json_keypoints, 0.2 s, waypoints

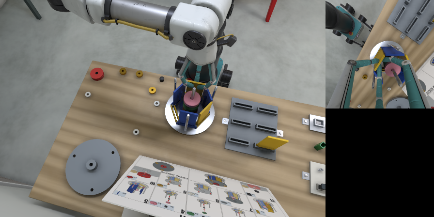R 406 31 113, 5 2 -100, 99 12 5, 10, tips 0 -9 199, 11 5 200, -12 5 200. Camera 782 75 738, -37 -17 -91, -35 94 -3
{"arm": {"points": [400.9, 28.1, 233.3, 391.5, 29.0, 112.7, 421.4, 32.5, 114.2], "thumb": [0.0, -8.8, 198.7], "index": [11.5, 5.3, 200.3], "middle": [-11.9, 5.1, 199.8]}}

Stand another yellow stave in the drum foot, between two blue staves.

{"arm": {"points": [400.7, 26.4, 232.1, 396.8, 28.7, 111.8, 416.6, 31.1, 112.8], "thumb": [0.0, 2.2, 195.5], "index": [7.8, -3.3, 197.9], "middle": [-8.7, -3.2, 197.6]}}
